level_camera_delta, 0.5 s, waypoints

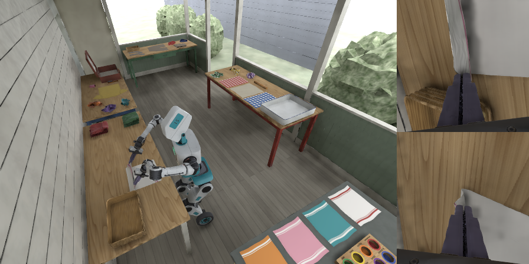R -751 1424 1285, -49 76 -42, 72 63 30, 2. L -637 1424 1033, -59 78 -21, 72 63 30, 2. Base. Camera 1506, -3 64 77, 100 5 0

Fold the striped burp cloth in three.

R551527524501499499498 L555528523500498498503 B500500500
